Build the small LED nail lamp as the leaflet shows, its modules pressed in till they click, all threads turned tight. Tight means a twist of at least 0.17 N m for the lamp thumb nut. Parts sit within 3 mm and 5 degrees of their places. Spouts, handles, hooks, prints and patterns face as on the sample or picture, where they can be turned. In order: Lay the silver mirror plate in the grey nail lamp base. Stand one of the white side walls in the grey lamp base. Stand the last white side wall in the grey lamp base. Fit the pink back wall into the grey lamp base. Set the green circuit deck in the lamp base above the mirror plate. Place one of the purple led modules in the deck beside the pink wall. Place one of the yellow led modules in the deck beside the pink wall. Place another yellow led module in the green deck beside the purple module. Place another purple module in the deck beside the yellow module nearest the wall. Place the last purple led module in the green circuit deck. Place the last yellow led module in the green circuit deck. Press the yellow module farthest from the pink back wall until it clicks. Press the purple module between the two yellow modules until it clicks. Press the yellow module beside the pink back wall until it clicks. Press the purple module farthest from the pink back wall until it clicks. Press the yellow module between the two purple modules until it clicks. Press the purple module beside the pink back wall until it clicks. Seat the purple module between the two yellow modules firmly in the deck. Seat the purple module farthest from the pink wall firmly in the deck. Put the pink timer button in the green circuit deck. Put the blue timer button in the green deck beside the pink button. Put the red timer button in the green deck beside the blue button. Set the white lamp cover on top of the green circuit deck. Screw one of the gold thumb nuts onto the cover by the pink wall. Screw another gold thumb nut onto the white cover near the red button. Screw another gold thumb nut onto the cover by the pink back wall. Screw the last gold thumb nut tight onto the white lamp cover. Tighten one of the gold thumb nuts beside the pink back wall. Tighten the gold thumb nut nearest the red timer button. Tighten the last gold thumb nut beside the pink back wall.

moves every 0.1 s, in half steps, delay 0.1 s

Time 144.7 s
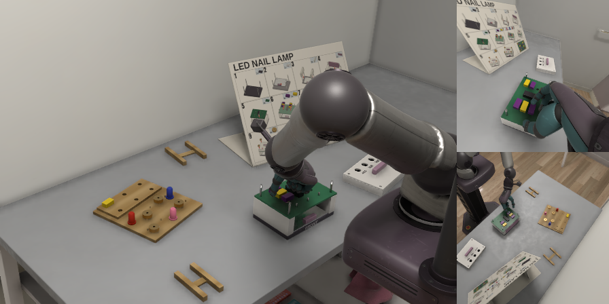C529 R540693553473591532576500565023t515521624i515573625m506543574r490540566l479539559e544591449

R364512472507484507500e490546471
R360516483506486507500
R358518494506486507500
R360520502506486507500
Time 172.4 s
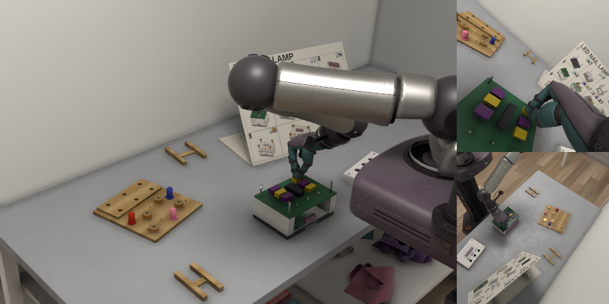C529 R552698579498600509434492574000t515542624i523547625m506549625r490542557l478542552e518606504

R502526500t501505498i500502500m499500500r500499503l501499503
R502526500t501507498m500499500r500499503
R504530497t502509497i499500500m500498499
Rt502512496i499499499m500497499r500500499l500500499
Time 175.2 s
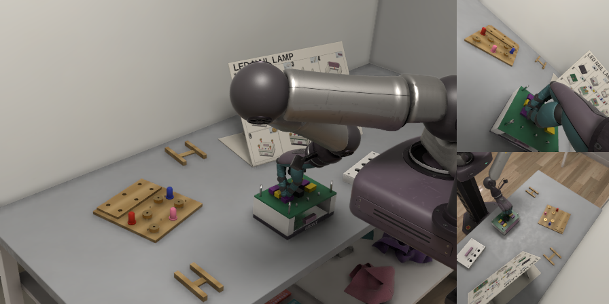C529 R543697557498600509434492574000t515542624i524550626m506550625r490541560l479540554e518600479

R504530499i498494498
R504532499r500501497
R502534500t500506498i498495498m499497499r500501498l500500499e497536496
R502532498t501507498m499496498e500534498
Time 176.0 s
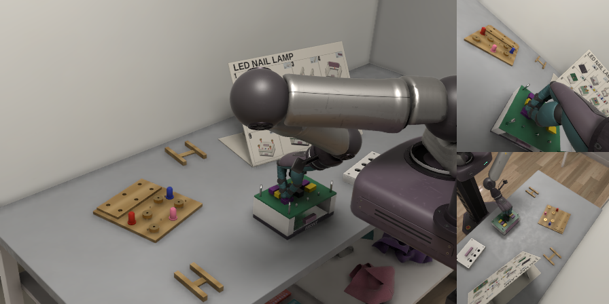C529 R543699557497600509434491575000t515545623i524552626m506550625r490543557l478541552e518602479

hold
R502508498
R500486500
R492474510
R484468520t501509497m500495498r500500499l500501499e504464501
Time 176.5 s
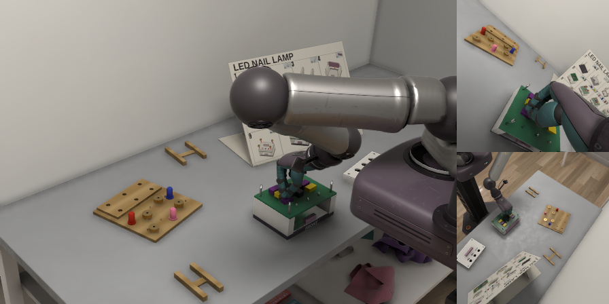C529 R543699557497600509434491575000t515545623i524552626m505550625r490543557l478541552e518601479

R480480522e503478505
R482500520
R488512513
R495514507
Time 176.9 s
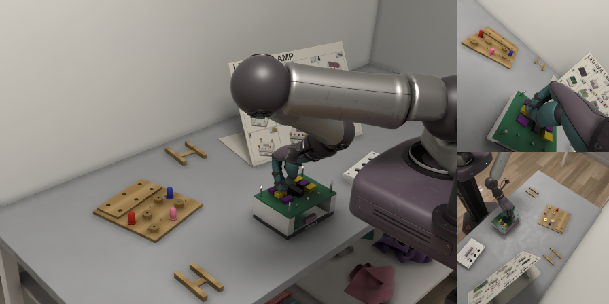C529 R540696560498600508434493574000t515544624i524551625m505549625r490543556l478542551e518597480

R500514502
R502514502t501506498i499496499m500497499r500501499l500500499
R502518500t500503499i499497499m501498499r500500501l501499501
R502522500t501507497i499495498m500497498
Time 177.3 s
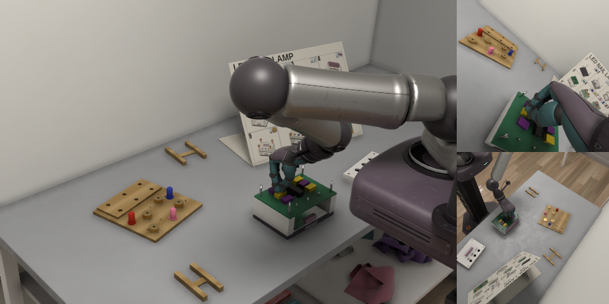C529 R539697561498600509434492574000t515544624i524550626m505549625r490543556l478542551e518598481

R502528500t501508497m500497498
R504532499t501510496i498495498m500497499
R504534499t501511496i498495498
R504536499r500500499l500500499
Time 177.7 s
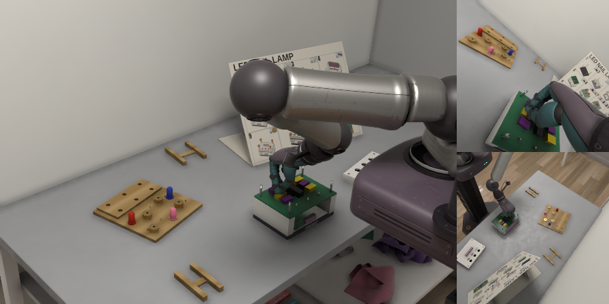C529 R539698560498600509434492574000t516543624i524549625m506548623r490543557l478541552e518599481

R502534500
hold
Rl500501500
hold
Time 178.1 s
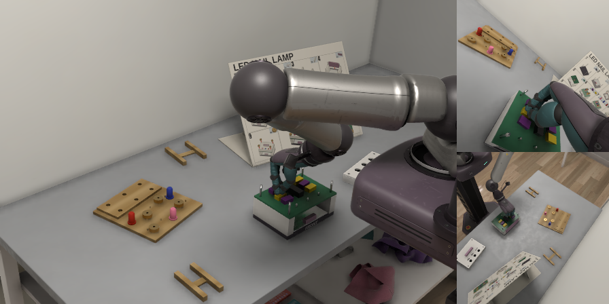C529 R540699561497600509434491575000t515545623i524551626m506550625r490543556l478542551e518600481

hold
R500508498e500504490
R498486500e504484491
R490474510
R482468520
R480480522
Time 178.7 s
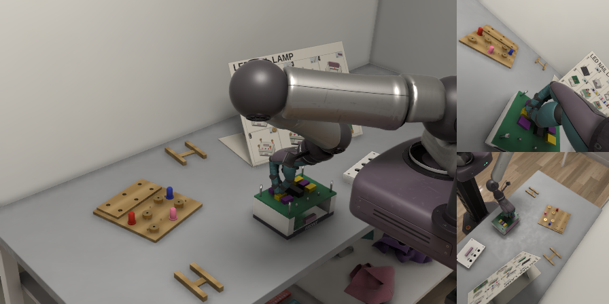C529 R539698561498600508434492574000t516544623i524551626m506549625r490543556l478542551e518599481

R484500522500500498500
R491512514
R495514507
R500514502
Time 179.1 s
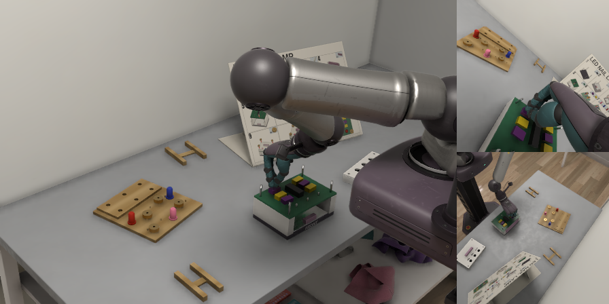C529 R536696564499600508433493574000t516544623i524551626m506549625r490543556l478542551e518595483

R502514500t500506498i499495498m499497498r499501499l500500499
R504518499t500509497i498494498m499496498
R504522499
R504526499l501500500e495528497
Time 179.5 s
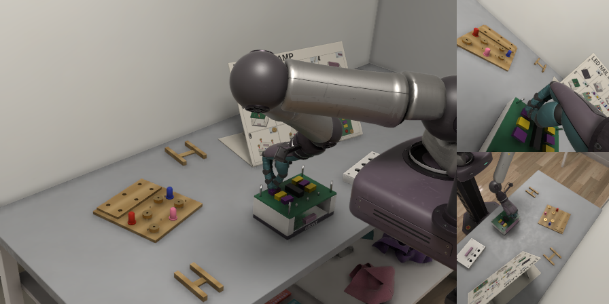C529 R536698565499600508434493574000t516544623i524551626m506549624r490543555l478542551e518597483

R504528499i498493497
R506532499
R504532497t501507497i499494497r500500501
Rt501508497i498493497
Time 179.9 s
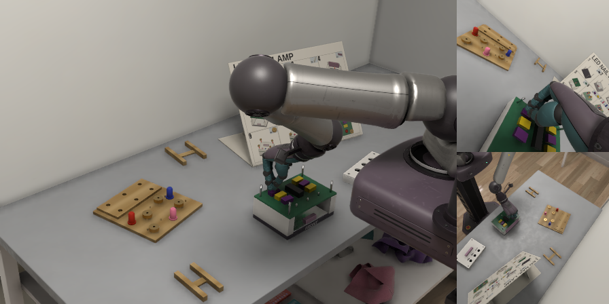C529 R536699565498600509434492575000t515545623i524551626m506549625r489543555l478542550e518599483

hold
hold
R504532497
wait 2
R504512497t501506498i499494498m500497498l500499501
R504490497t500497500i500501500m501504500r500500502l501498503
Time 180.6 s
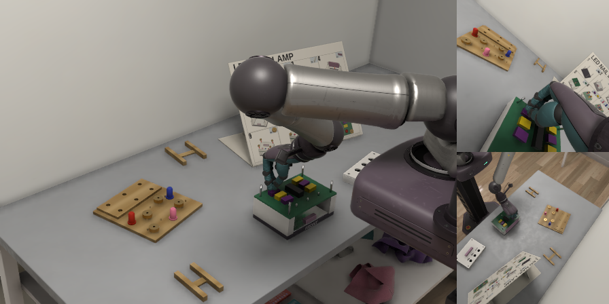C529 R536699565497600509434491575000t515545623i524552626m506549625r490543556l478542551e518599484

R506466499t500487501i500510500m501512500r500499505l501498506e507464493
R515444501t499484501i500513501m500514501r500498505e509452496
R535442511t499487501i500510500r500499504l500499503
R559458521l500500502
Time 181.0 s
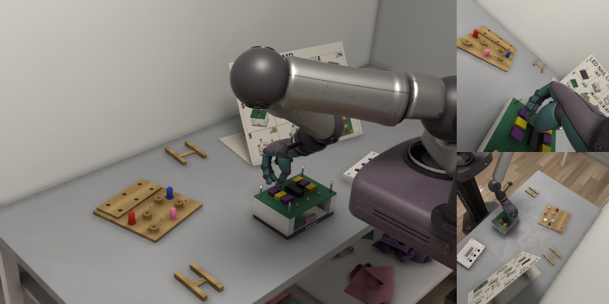C529 R537694565499600508433493574013t515533624i524562626m506561625r490542561l479540556e518595483

R584478532m500502500r500500502l500500502e495516575
R598488539r500500502e492536591
R599492537500500502500r500500502l501500502e496542601
R593492534e499538598
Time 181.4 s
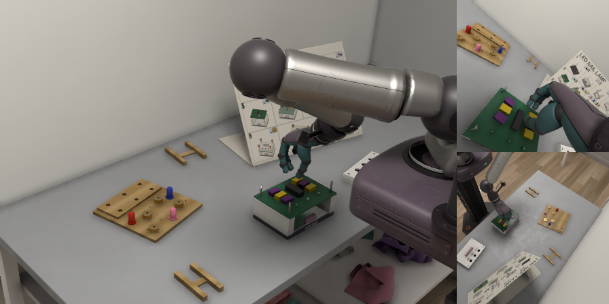C529 R549690570499600508433493574020t515529624i524564626m506564625r490542564l478540558e518594492

R575494526r500499501e504530583
R557496521e504526562
R535498511r500499501e504514538
hold
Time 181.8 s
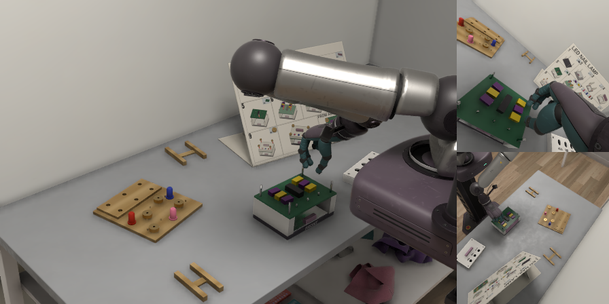C529 R560689574498600508433493574020t515529624i524564626m506564625r490541565l479540559e518600506

R509500502r500499501
hold
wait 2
Rt500499500i500503500m500499500
Rt500490502i499513502m499492494
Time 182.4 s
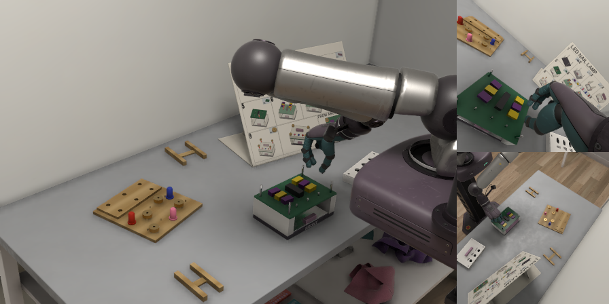C529 R562689574498600508433493574020t515529624i524564626m506564625r490540566l479540559e519601509

Rt500476502i496527502m499481477
Rt500465500i493535499m500480461
Rt500468497i493529496m501489459
Ri494516496m501497475
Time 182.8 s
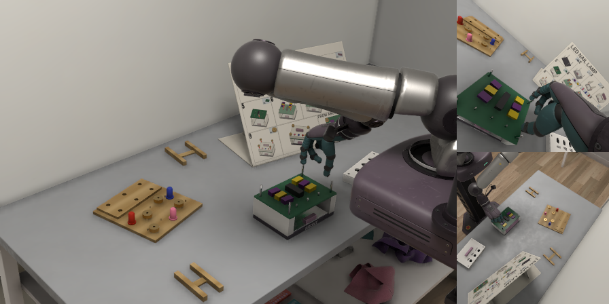C529 R562689574498600508433493574045t515508627i521590628m505546603r490540566l479540559e519601509

Ri497506498m501499490
Rm500500495
hold
R493498506500506500500t500511501i500489501
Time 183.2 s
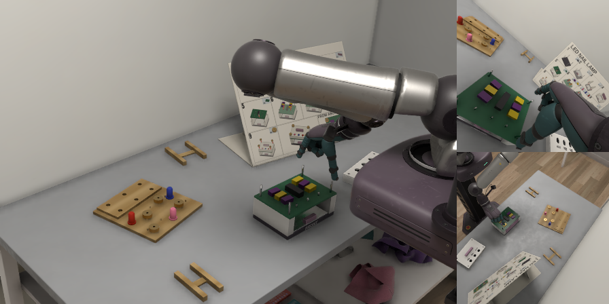C529 R562689574498600508433493574071t515488623i515605624m506542577r490540566l479540559e519601509

R475498517500514500500i500489502
R453498528498528500500t500515501i500484501e498458451
R434498538498540500500t500512500i500487500e502444440
R422496540498552500500t500512500i500489500e507430433
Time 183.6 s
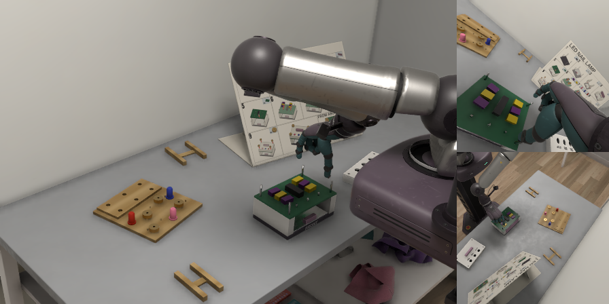C529 R558689577499600508438493578054t515500624i515594626m506543574r490540566l479540559e519598506

R420496539498560500500t500513500i500488500e512422440
R423494532498564500500t500512500i500488500e520416455
R429496524498566500500t500510500i500490500e526414476
R438494517498566500500t500507500e532412498
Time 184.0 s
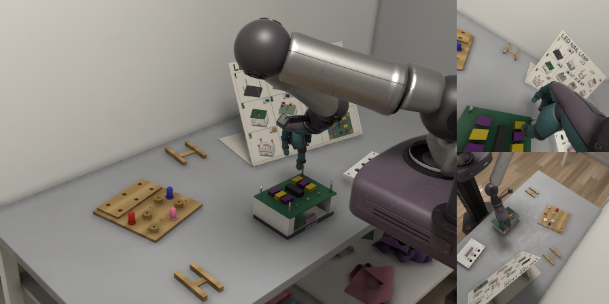C529 R546689583501600506465495594030t515515625i515578626m506543574r490540566l479540559e520586497

R447494509498566500500t500502500e536416517
R455494501498564500500t500498500
R462496493498564500500t500503499i500494499m500500499r500500499
R473498485498564500500t501500500i500499500m500501500r501500500
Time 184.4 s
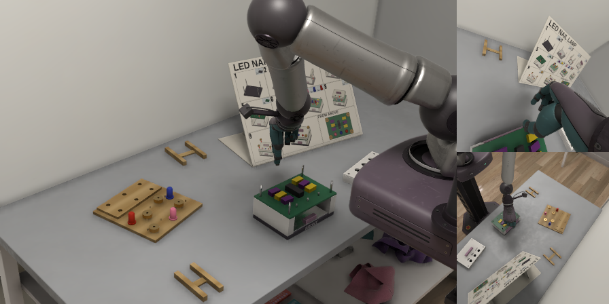C529 R536688585502600504501496600023t515520625i515573626m506543574r490540566l479540559e525572498

R479498476496566503500t500505499i500495499r500500499e522468526
R487500466496566503500t500501500i500502500m500500501r500500501e516474519
R496500458496566503500
R504504450498564502500t500499501
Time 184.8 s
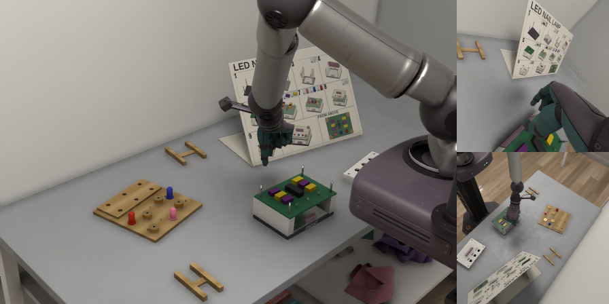C529 R532688582501600502536497593018t515523624i515569625m506544574r490540566l479540559e529566501

R511506445498564502500
R516510440498558502500
R523512440498552502500
R524516446498540502500
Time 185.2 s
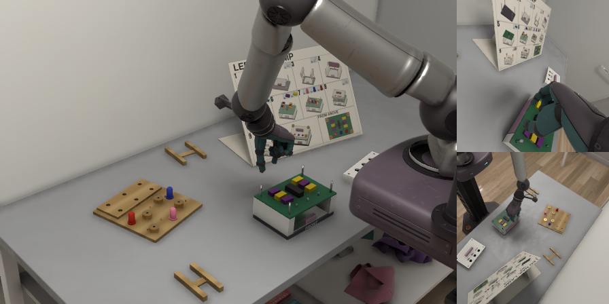C529 R532689573500600501567499575020t515522625i515571625m506543574r490540566l479540559e529566501

R522518459498530500500
R517518472498518500500
R511512485498510500500
hold
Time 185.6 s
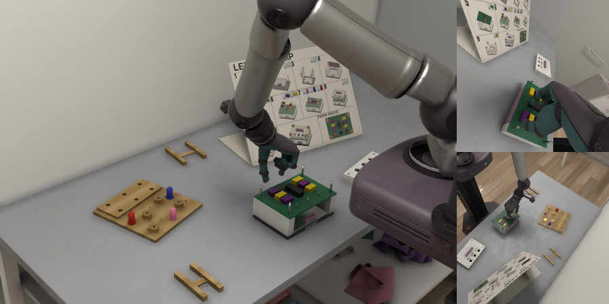C529 R535692566500600501580500560020t515522625i515571625m506543574r490540566l479540559e528567499

hold
hold
hold
R502510500
R502522500500498500500
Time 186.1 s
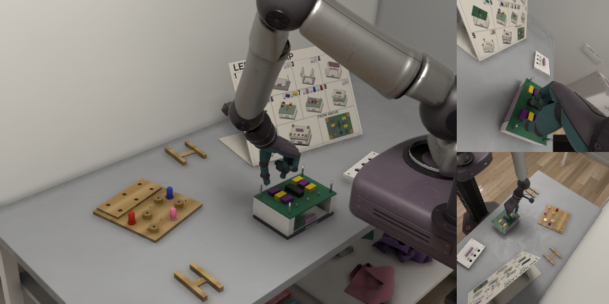C529 R536693565500600500581500559020t515522625i515571625m506543574r490540566l479540559e528567500

R502532500
R502536500
R502534500
R502530500
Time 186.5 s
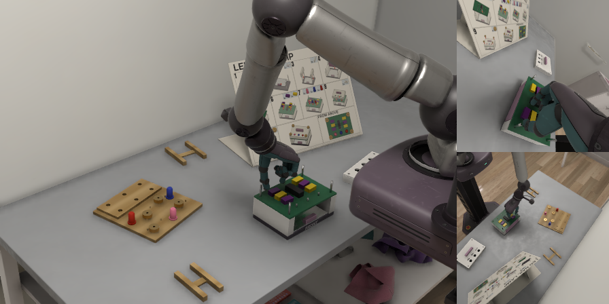C529 R536697565500600500580500560020t515522625i515571625m506543574r490540566l479540559e526571500

R502520500
R502512500
hold
Rt500507499i499496500
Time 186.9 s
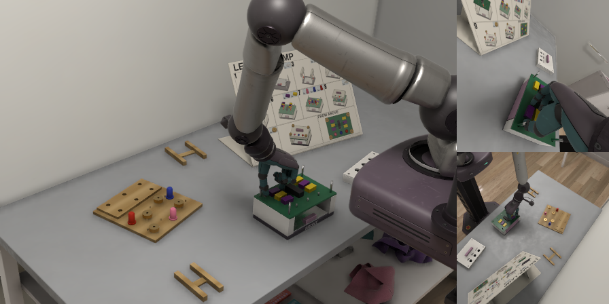C529 R536701565500600500580500560020t515522625i515571625m506543574r490540566l479540559e525574501

hold
hold
Rt500504500i500496500
Rt500498500i500495500
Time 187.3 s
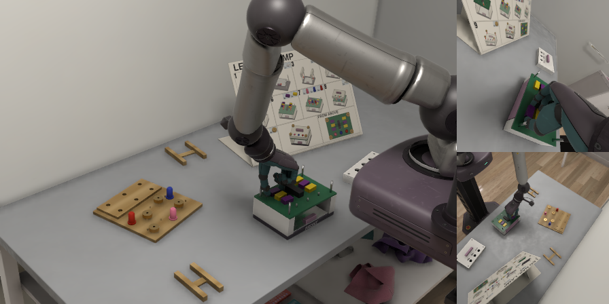C529 R536701565500600500580500560013t514527624i515568625m506543574r490540566l479540559e524574501

Rt501501500i501498500
Rt501508498i501492498m500500498r500501498l500500499
Rt502516496i502487496m500500497r500500497l500500497
Rt502517495i502485495m500500497
R502498502500494500500t502517495i503484495m500500497r500500497
R502498502500488500500i502484495m500500497r500500497l501501498
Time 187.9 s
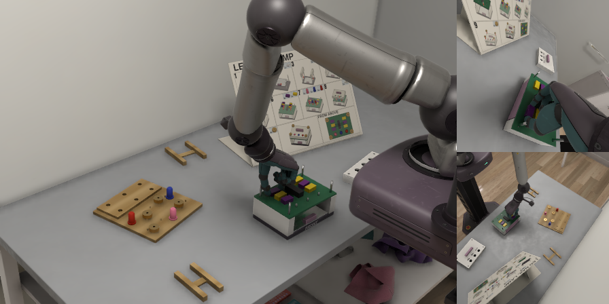C529 R536701565500600500580500560011t515528624i515566625m506543572r490540564l479540557e524574501

R502498500500482500500m500500497l501501498
R502498500500480500500m500500497r500500497l501501498
R502498500500480500500m500500497l500500498
R502498500500480500500
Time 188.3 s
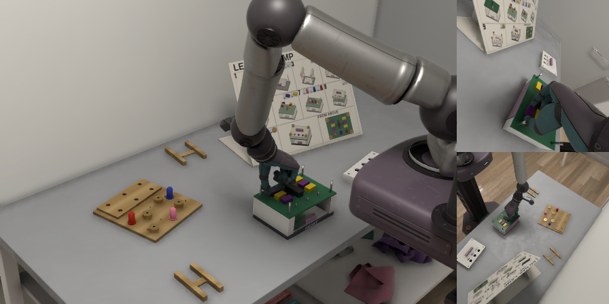C529 R536701565500600500574500567011t517529624i515566625m506543567r490540560l479541554e524574499

Rt499516495m500500497r500501497l500500498
hold
hold
Rm500501498r500501499l500501499
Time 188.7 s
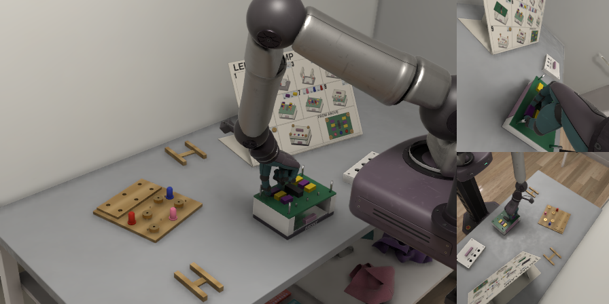C529 R536701565500600500570500572011t517529624i515566625m506543564r490541558l479541552e524574497

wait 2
Rt499508498i501492498
Rt499500500i500499500m500499501l500499500
Rt500498500i500502500
Rt500496500i500504500
Rr500499500
hold
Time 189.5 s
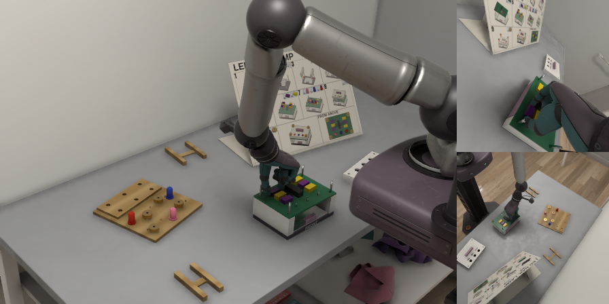C529 R536701565500600500569500572015t516526624i515569625m506543564r490542557l478541552e524574497

Rt499498500m500500505r500499502l500500503
Rt499498500m500500506r500499506l500499503
Rt499498500i500501500m500500508l501498504
Rm500500506l501499505
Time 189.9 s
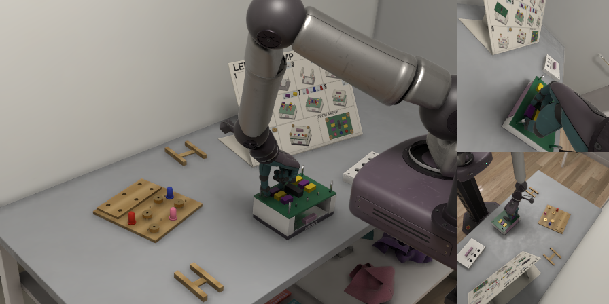C529 R536701565500600500569500572018t516524624i515571625m506543567r491540559l478540554e524574497

Rm500500502r500500502
Rm500500502r500500502
Rm500501502r500500502l500500502
hold
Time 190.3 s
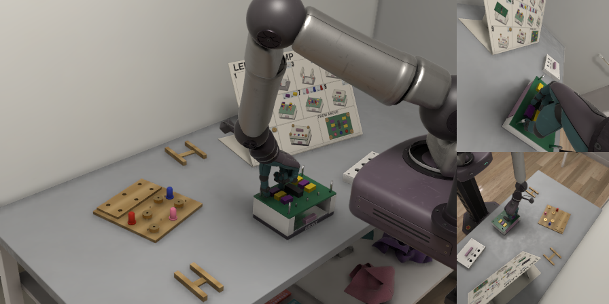C529 R536701565500600500569500572020t516522624i515572625m506543572r491540564l479539558e524574497

R502494500r499500502
R504478501
R507462503
R518454509
R536456515500498500500
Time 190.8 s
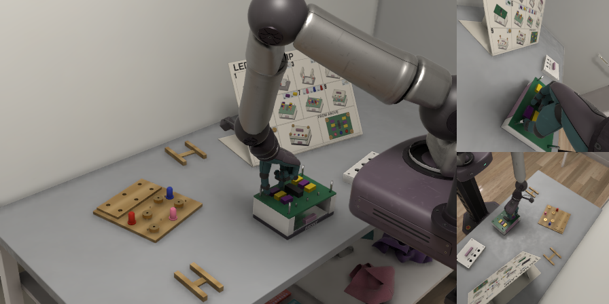C529 R536699565500600500569500572020t515522624i515572625m506544574r490540566l479539560e525572497

R561468529502496500500e517472521
R580482541e511484533
R584498544500496500500
R578510541500496500500
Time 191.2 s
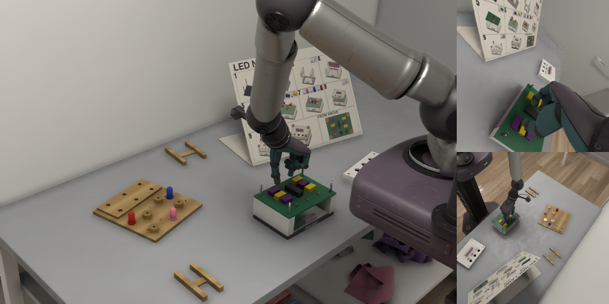C529 R543693569500600501568499573020t515522624i515572625m506544574r490540566l479539560e528567499

R561516530
R543520520
R524516509
hold
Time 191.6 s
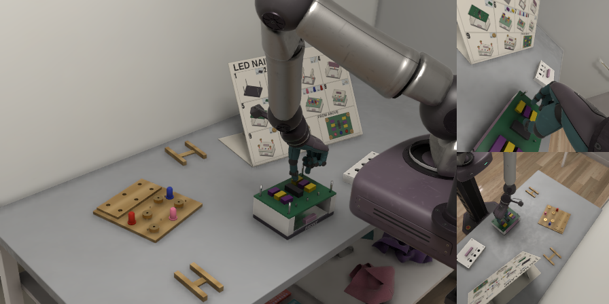C529 R553695574500600500567500574020t515522624i515572625m506544574r490540566l479539560e527569505

hold
hold
hold
R502508502
R502516502
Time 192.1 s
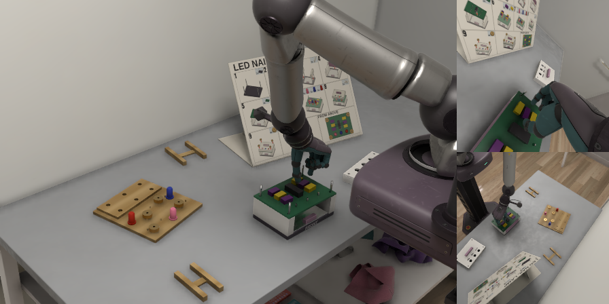C529 R555697575500600501567499574020t515522624i515572625m506544574r490540566l479539560e527571506

R502524502
R502526500
R504520499
hold
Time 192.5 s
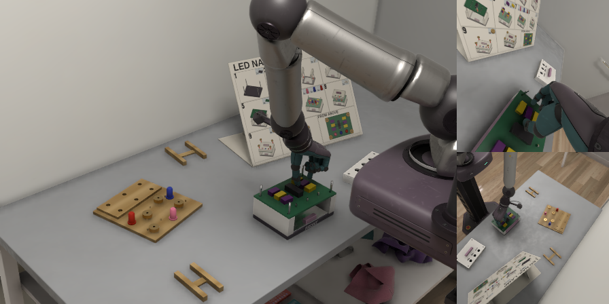C529 R555700575501600501567499574020t515522624i515572625m506544574r490540566l479539560e525574506

hold
Rt499503500i500496500
hold
Ri500496500
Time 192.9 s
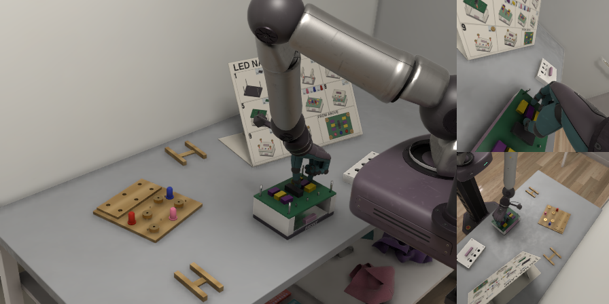C529 R555701575500600500567499574019t515524624i515572625m506544574r490540566l479539560e525576507

Rt500503500i500496500
Ri500496500
Rt500498500i500495500
Rt500502500i500497500
Rt501509498i501492498m500500498r500501498l500500498
